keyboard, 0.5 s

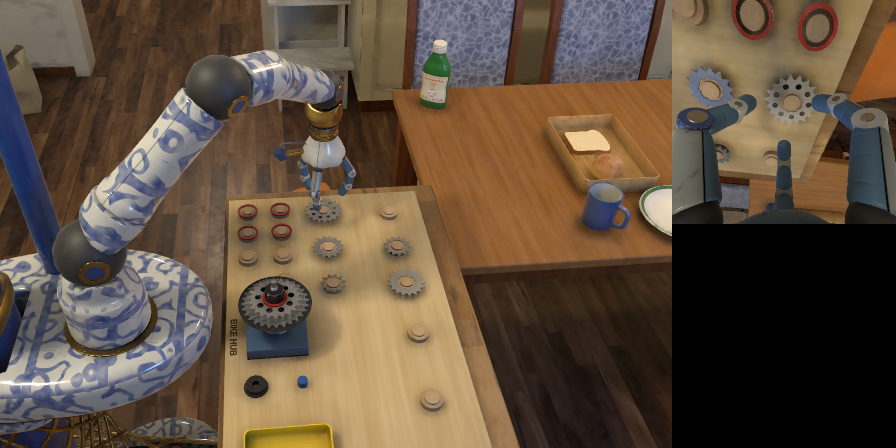R -15 913 1142, -1 100 -1, 26 1 97, 68, tips 0 -42 147, 36 21 146, -36 21 146. Base. Camera 995, 1 66 75, 100 -1 0

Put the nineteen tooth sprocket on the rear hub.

> d2 f18 w9
